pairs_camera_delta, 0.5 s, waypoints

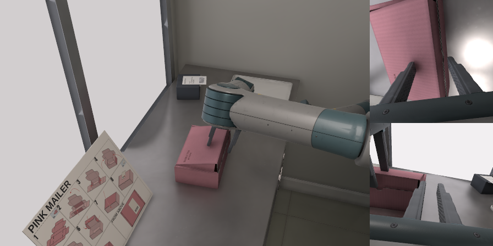R 260 -18 1498, -96 -4 29, 25 -60 76, 24. L 128 83 1422, -21 74 64, 94 33 -6, 67. Base. Camera 1051, -4 -79 -61

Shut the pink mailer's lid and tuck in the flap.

R: position x=+0 y=+0 z=+1 | L: position x=+7 y=+18 z=+15 rotation rx=-2.1 ry=+5.7 rz=-7.4 grip=+8 | base forward=+0 left=+0 turn_left=+0.0
